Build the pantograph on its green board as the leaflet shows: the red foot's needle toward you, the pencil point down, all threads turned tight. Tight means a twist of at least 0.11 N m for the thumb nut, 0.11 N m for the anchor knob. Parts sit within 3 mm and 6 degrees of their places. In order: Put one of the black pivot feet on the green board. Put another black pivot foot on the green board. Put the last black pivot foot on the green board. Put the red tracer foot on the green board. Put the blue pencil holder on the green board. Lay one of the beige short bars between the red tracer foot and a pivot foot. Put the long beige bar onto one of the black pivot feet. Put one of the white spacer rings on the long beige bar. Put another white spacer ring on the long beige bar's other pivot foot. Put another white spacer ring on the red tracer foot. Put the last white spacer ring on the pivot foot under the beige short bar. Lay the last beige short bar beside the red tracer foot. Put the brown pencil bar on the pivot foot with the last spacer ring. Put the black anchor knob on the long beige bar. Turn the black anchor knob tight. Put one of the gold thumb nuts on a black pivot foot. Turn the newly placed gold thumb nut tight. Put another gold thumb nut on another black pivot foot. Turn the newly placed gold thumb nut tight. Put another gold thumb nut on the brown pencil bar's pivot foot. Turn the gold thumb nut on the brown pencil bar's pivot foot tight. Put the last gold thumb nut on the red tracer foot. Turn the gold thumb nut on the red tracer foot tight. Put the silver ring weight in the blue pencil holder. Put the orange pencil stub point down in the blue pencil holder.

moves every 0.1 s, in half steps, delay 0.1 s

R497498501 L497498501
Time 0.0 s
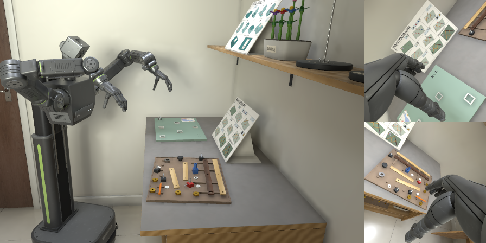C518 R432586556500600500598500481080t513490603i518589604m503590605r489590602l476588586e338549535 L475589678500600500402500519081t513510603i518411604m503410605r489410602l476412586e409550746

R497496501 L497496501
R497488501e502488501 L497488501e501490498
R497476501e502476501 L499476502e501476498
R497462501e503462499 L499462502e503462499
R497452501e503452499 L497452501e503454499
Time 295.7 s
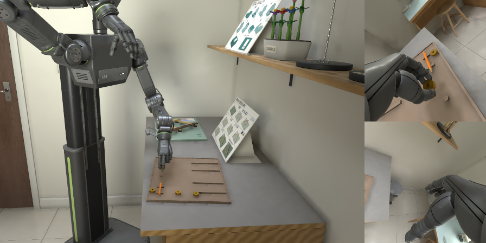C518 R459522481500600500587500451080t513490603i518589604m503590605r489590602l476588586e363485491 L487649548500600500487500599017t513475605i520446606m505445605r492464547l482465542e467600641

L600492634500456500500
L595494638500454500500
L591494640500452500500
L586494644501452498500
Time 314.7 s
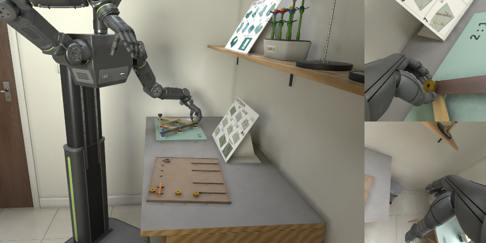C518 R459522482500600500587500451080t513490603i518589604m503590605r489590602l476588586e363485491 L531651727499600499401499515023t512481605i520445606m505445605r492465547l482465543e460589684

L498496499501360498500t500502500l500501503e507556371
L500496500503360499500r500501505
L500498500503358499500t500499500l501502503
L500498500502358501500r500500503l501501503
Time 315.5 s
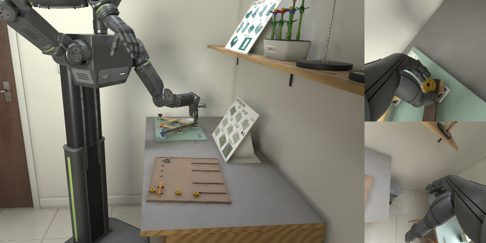C518 R459522481500600500587500451080t513490603i518589604m503590605r489590602l476588586e363485491 L530651727501600499510499400031t512483605i520438606m505439605r492466555l482467549e483591648

L501500503501384503500l500500501
L499498502501422503500
hold
L497496501500488500500
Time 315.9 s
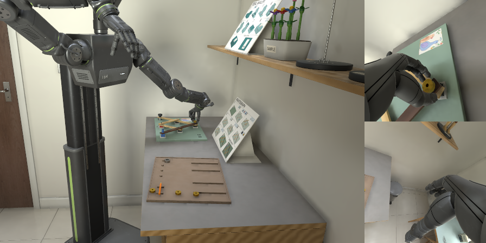C518 R459522482500600500587500451080t513490603i518589604m503590605r489590602l476588586e363485491 L531652727500600500558500418031t512483605i520438606m505439605r492466555l482467550e491583658

hold
hold
L498498499
hold
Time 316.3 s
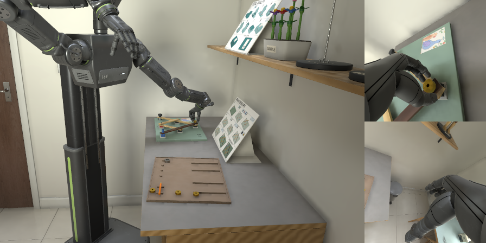C518 R459522481500600500587500451080t513490603i518589604m503590605r489590602l476588586e363485491 L530651727500600500560500420031t512483605i520438606m505439605r492466555l482467550e492582659

Lt500495500i499507500m500504501
hold
L497498501500502500500t500495500i500507499m500505500
Lt500495500i500507500m500506500
Lt500496500i500506500m500506500
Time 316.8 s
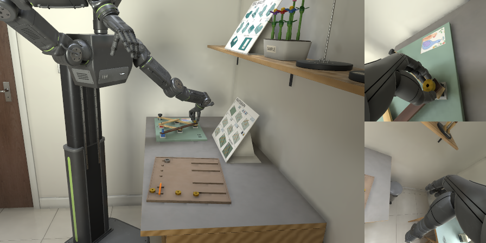C518 R459522482500600500587500451080t513490603i518589604m503590605r489590602l476588586e363485491 L530651727500600500560500420022t512478605i520445606m505443606r492466555l482467550e492582659

Lt500499500i500501500m500501500
Lt501493498i499503498m500502498l500500499
L498500499500502500500t501487496i499505497m500505497r500500498l500500498
L498500499500518500500t502484495i499507497m500507497l501500498
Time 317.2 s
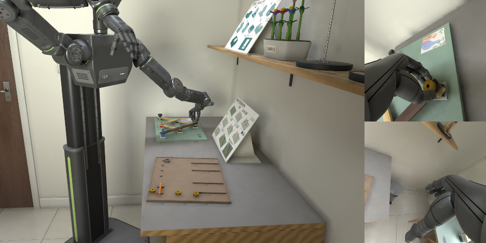C518 R459522482500600500587500451080t513490603i518589604m503590605r489590602l476588586e363485491 L530651727500600500559500419018t513477605i520447605m505445605r492466555l482467549e492582659

L497498501502546501500r500500497l501500498
L497498501502576501500i499508498m499508497l501500498
L498498499501600498500t500486496r500500498l500500498
L497498501501612498500r500500498l500500498
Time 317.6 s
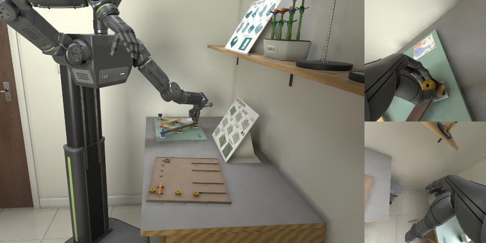C518 R459522481500600500587500451080t513490603i518589604m503590605r489590602l476588586e363485491 L531652727500600500523500403016t514476604i520447605m505446605r492467552l483467547e486589650

L497500501501618498500
L497500501501620498500t499486496r500500498l500500498e410550514
L497500501501620498500
L497500501501620498500r499500498l500499498
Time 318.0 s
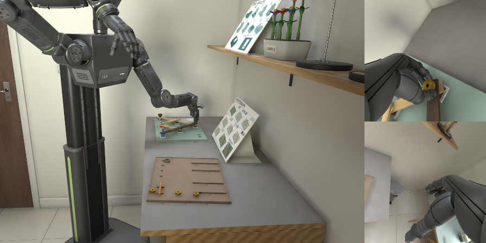C518 R459522481500600500587500451080t513490603i518589604m503590605r489590602l476588586e363485491 L531652727500600500461500408016t514476604i520448605m504446605r492467550l482467545e476596648

L497500501498620499500
L496500502498622499500
L496500502498622499500t498486496r500499499l500499499e453472618
L496500502497622498500
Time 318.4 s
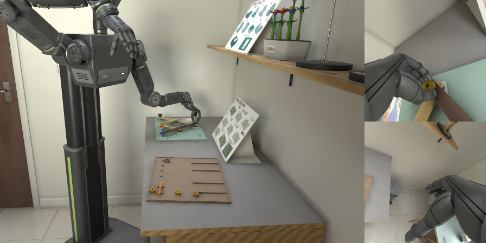C518 R459522481500600500587500451080t513490603i518589604m503590605r489590602l476588586e363485491 L530652727499600501409500459016t514476604i520448605m504446605r491467548l482466543e460599663

L499498502497620498500
L498498503497616498500
L499500502498608499500
L499500502497584501500r500499499l500499500
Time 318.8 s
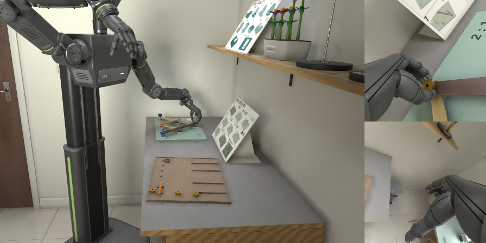C518 R459522481500600500587500451080t513490603i518589604m503590605r489590602l476588586e363485491 L531652727500600501405500530016t513476604i520448605m504446605r492466548l482465543e460590683

L497500501499548502500
hold
hold
hold
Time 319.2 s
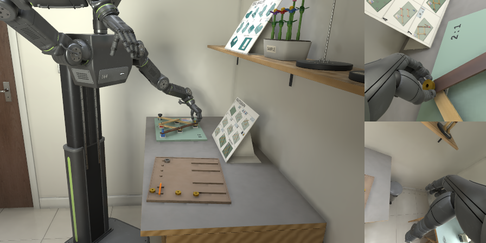C518 R459522481500600500587500451080t513490603i518589604m503590605r489590602l476588586e363485491 L531652727500600501417500556016t513476604i520448605m504446605r492465547l482465543e470578691

L497500501t499489497i499505498m501505498r500499500
L497498501497494501500t500496499i500502499m500502499
L497496501498466499500t500501500i500499500m500499500r500501500
L497494501498430499500t500501500i500499500m499499500r500501500e425582446
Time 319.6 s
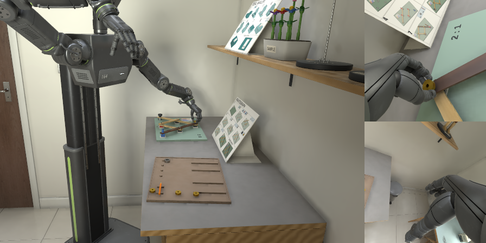C518 R459522482500600500587500451080t513490603i518589604m503590605r489590602l476588586e363485491 L531652727500600500416500554018t513477604i521448605m505446605r492464547l482465543e470578691

L496494500500396500500t500502500i500498500m500498500
L495496501501374498500t500502500i500497500m500498500e436588397
L496496500501364498500t500505500i500493500m500495500r500500501l500501501
L497498498501360498500i499493500m500495500l500500502e507556371
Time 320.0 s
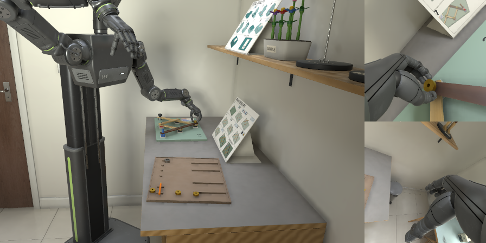C518 R459522482500600500587500451080t513490603i518589604m503590605r489590602l476588586e363485491 L530651727499600500401499484025t513480605i521443605m505442605r492465547l482465543e456596674

L499498497501358498500t500503500i499495500r500501505l500501503
L500498500503358499500m501498500r500501504l501502505
L500498500503358499500
L500498500502360501500r500500504l500500502
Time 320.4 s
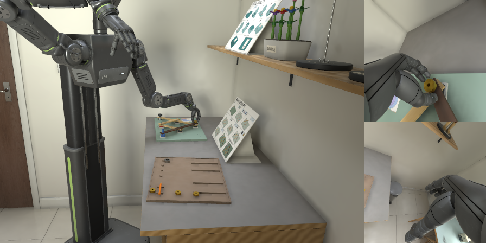C518 R459522481500600500587500451080t513490603i518589604m503590605r489590602l476588586e363485491 L530651727500600499439500421032t513483605i520438605m505439605r492466552l482467547e463600657

L500498500502360501500l500500502
L500498500502362504500
L501498503502370504500
L501498503501384503500
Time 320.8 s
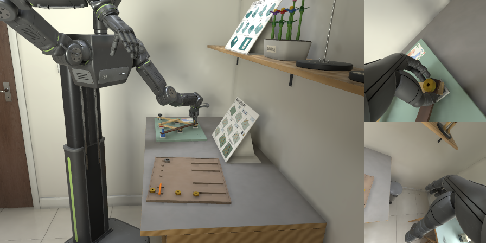C518 R459522481500600500587500451080t513490603i518589604m503590605r489590602l476588586e363485491 L530652727500600499529499404032t513483605i520438605m505438605r492466555l482467550e487588651

L498498503502422501500t500499500
hold
hold
hold
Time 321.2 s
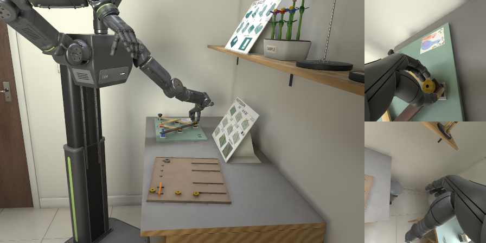C518 R459522482500600500587500451080t513490603i518589604m503590605r489590602l476588586e363485491 L531652728500600500559500419032t513483605i520438605m505438605r492466555l482467550e492582659

hold
L498498499
hold
Lt500495500i500504500m500505500
hold
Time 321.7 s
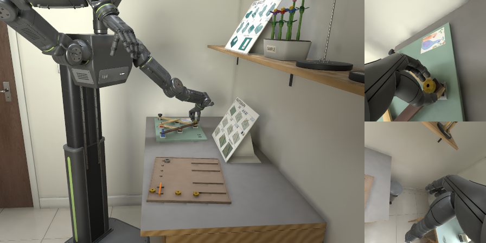C518 R459522481500600500587500451080t513490603i518589604m503590605r489590602l476588586e363485491 L530652727500600500559500419032t513483605i520438605m505438605r492466555l482467550e492582659

Lt500495500i500504500m500505500
Lt500495500i500504500m500505500
Lt500501500i500504500m500505500
Li500504500m500505500
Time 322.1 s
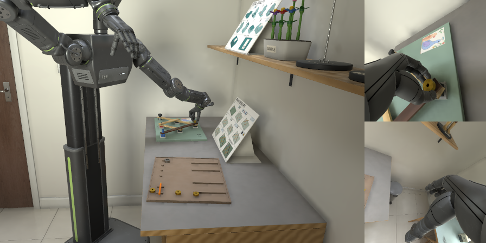C518 R459522481500600500587500451080t513490603i518589604m503590605r489590602l476588586e363485491 L531652727500600500559500419021t513477605i520444605m505445605r492466555l482467550e492582659

L497498501500502500500i500505500m500500499
Li500505500
L498498499500518500500t500498500i500501500m500501500
L498500499502544501500t500492498i499502499m500504499
